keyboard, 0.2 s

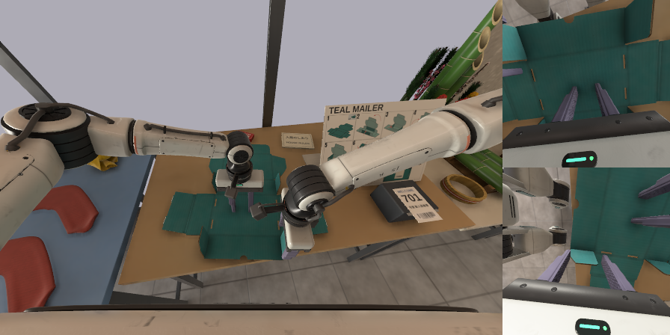R 96 493 152, 0 100 -1, 1 1 100, 77. L -31 527 265, 0 100 -9, -100 0 2, 44. Base. Head 0 50. Camera 542, 0 76 65, 100 0 0

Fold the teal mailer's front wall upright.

R> d1 r11 w8 i2 x1
